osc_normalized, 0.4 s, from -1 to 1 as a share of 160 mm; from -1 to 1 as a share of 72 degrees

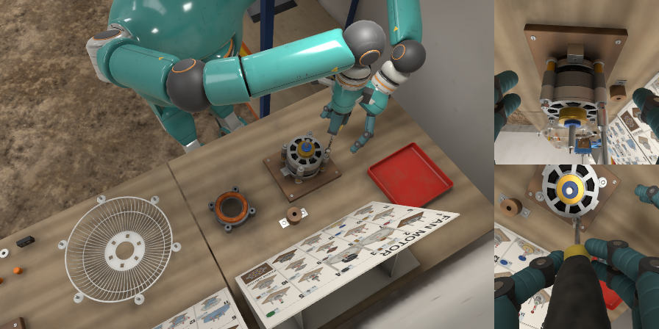R 555 36 252, 0 1 -100, -39 92 1, 15, tips 0 -17 145, 12 15 145, -12 16 146. L 533 112 125, -12 -56 -82, 97 -23 1, 105, tips 0 61 146, 12 -60 147, -12 -61 147. Base. Camera 777 -405 930, -37 29 -88, 66 75 -3

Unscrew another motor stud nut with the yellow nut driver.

[-0.010, -0.007, -0.001, 0.002, 0.008, -0.714, 0.99, 0.000, 0.000, 0.000, 0.000, 0.000, 0.000, 0.000, 0.000, 0.000, 0.000, 0.000, 0.000, 0.000, 0.000, 0.000, -0.67, 0.000, 0.000, 0.000, 0.000, 0.000, 0.000, 0.000, 0.000, 0.000, 0.000, 0.000, 0.000]
